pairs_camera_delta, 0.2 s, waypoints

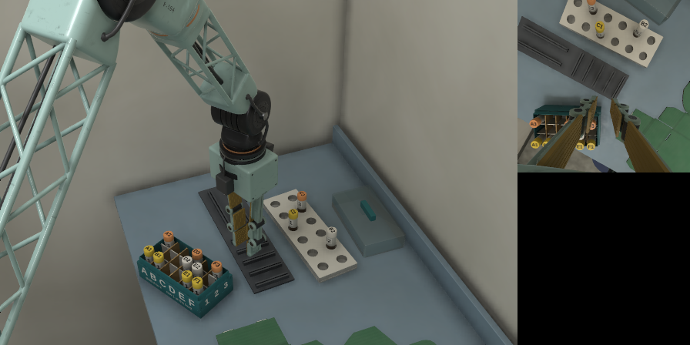R -26 144 1464, 2 78 63, 69 44 -57, 32. Base. Camera 1165, -3 -78 -63

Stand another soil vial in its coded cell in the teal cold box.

position x=+50 y=-13 z=+18 rotation rx=+0.0 ry=+4.0 rz=+2.3 | base forward=+0 left=+0 turn_left=+0.0
